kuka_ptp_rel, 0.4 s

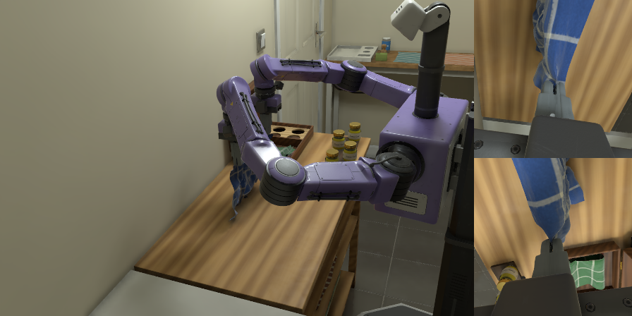R joints 108 3 94 60 -30 -128 8, 536 38 1025, 0 1 -100, 99 13 0, 2. L joints 104 53 100 94 -24 -141 17, 506 263 1024, 0 0 -100, -99 -13 0, 2. Torso joints 648. Base. Camera -166 1277 1642, 50 -74 -45, -85 -53 -7

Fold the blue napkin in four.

R: PTP_REL {A1 4.09, A2 2.24, A3 -0.52, A4 -0.82, A5 6.22, A6 -4.85, A7 0.86}
R: GRIP(0.0)
L: PTP_REL {A1 7.69, A2 -4.42, A3 -4.87, A4 -3.95, A5 5.92, A6 -1.27, A7 2.23}
L: GRIP(0.0)
